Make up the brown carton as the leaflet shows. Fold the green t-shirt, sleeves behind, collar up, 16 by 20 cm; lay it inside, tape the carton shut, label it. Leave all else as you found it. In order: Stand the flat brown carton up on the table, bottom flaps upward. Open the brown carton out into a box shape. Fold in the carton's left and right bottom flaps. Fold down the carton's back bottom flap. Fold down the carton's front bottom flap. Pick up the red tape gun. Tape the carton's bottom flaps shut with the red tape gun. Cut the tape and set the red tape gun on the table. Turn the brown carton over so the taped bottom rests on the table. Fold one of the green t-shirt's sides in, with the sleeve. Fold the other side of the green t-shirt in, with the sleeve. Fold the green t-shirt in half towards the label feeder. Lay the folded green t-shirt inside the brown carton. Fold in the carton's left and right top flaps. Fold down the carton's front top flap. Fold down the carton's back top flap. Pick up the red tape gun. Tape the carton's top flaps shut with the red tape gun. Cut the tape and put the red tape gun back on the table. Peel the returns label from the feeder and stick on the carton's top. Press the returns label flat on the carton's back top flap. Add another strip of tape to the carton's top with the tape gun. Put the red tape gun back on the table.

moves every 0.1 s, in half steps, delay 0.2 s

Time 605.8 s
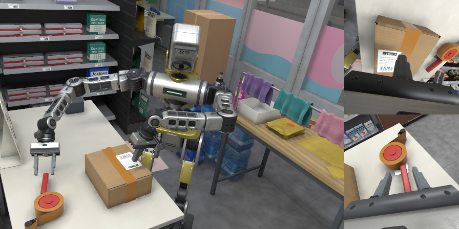C528 R395712503518562423403500478052e398663614 L483695519469595499423475442000e572643530

R500502500
R501514497
R501526493500498500497e504506487
R500532491
R500532491
R501534493500498500500
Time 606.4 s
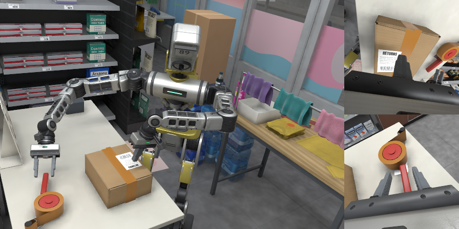C528 R395716502518562423403500477049e399664612 L483695519469595499423475442000e572643530

R500530491
R501530493
R500526496500500500497
R501524497
R500524496
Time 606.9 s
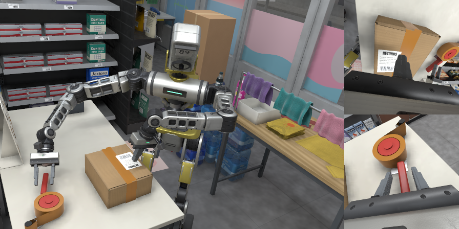C528 R395725500519562424403500476049e401669609 L483695519469595499423475442000e572643530

R502526495
R500522496
R501514497
hold
hold
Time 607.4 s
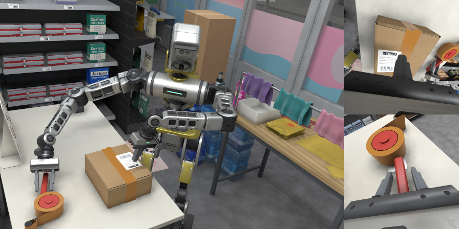C528 R396731499519562424403500476046e403673606 L483695519469595499423475442000e572643530

R500498500500500500460
R500500500500500500460
R500500500500500500460
hold
hold
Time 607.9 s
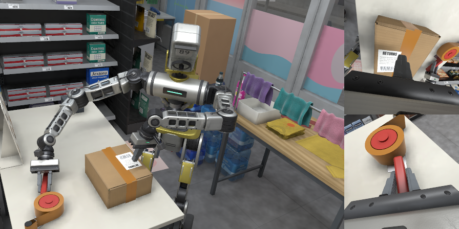C528 R396731499519562424403500476022e403673606 L484695519469595499423475442000e572643530

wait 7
R500492500
R500486500
R500478500502500499500
R500474500500500500500
R501464497500500500500
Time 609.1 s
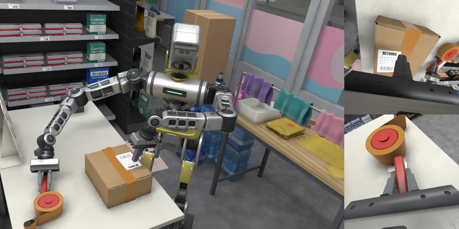C528 R395730499519564425403500476022e402671606 L483695519469595499423475442000e572643530

R502456499502500499500
R500450500502500499500
R504452503504500498500e490468503
R507446505505502493500
R508440512509506486500
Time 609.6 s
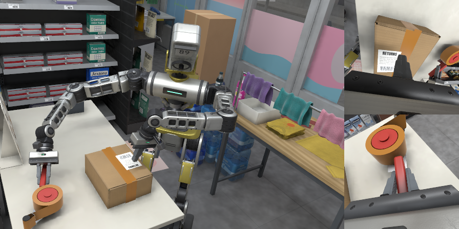C528 R396719499518567428403500476022e400664607 L483695519469595499423475442000e572643530

R512436519513506482500
R515434520515506481500
R516442519513506482500
R514454518511506486500
R511460517509504486500
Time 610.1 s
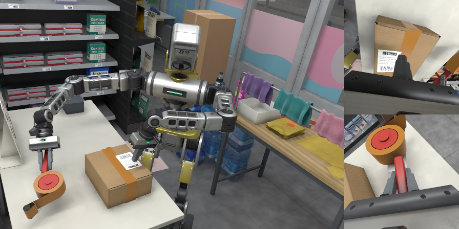C528 R399703504524575438403517483022e398656609 L483695519469595499423475442000e572643530

R511460517507504487500
R511460517508504489500
R514460518510504488500
R516460519511504486500
R515460521511506486500
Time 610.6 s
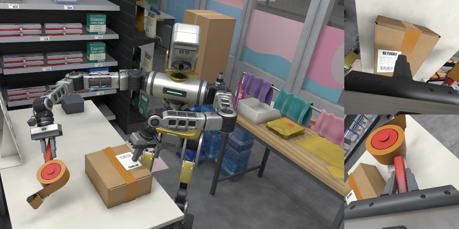C528 R402693509530579446405529490022e398653610 L483695519469595499423475442000e572643530

R515458521509506486500
R516460523509504486500
R516460523511504486500
R516462523511506486500e499482503 Le500502500
R517462525511506486500
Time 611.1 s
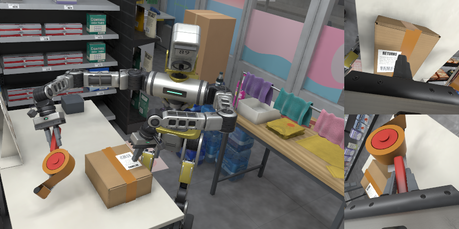C528 R406682515537581454409541499022e397650610 L483695519469595499423475442000e572643530

R518464527511506486500
R520464526511504486500
R520464526511504486500
R518466527511504486500
R519468528511506486500
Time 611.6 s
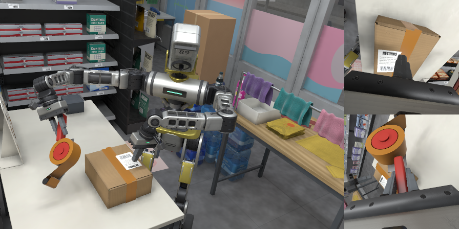C528 R411673522545581463415552509022e397646612 L483695519469595499423475442000e572643530

R519468528512506485500
R519470528512504485500
R521472527511504486500
R522474529509506486500
R520474530511506486500
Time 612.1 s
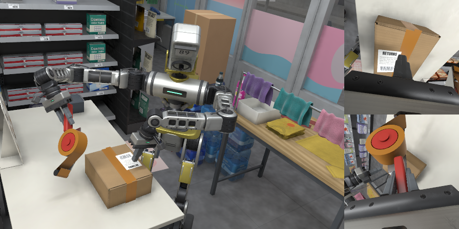C528 R416665530554579471423560521022e397645613 L483695519469595500423475442000e572643530

R520476530511504486500
R519480528509504486500
R519482528510504488500
R522482529511504487500
R522482529509506486500
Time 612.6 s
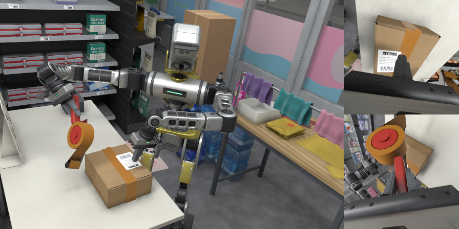C528 R422660538561576478431565532022e396644617 L483695519469595499423475442000e572643530

R519484528509504486500
R519488528510504488500
R519490528508504489500
R520490530508504489500
R527490540512506485500
